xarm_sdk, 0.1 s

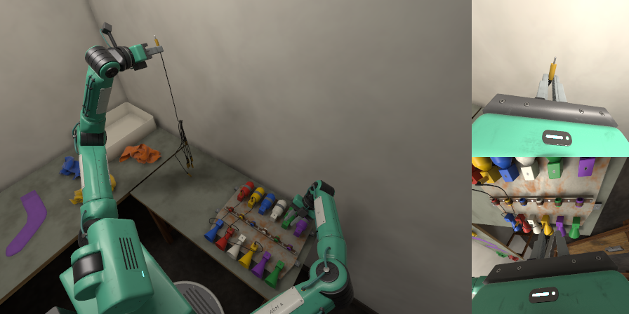R 658 -159 195, -48 21 -85, 14 -94 -32, 22. L 567 485 773, 98 14 -17, 20 -88 42, 10. Base. Camera 154 -285 1145, 48 44 -76, 69 -73 1
right.set_servo_cartesian([657.9, -159.4, 194.8, -159.5, 24.9, 17.7])
right.set_gripper_position(169)
left.set_servo_cartesian([567.5, 484.6, 773.3, 111.6, -63.1, 78.9])
left.set_gripper_position(74)
base.move(0.0, 0.0, 0.0)

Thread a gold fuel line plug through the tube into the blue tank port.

right.set_servo_cartesian([657.8, -159.4, 194.9, -159.4, 24.9, 17.7])
left.set_servo_cartesian([567.3, 484.7, 773.8, 111.5, -63.1, 79.0])
left.set_gripper_position(0)
base.move(-0.1, -0.2, 0.0)
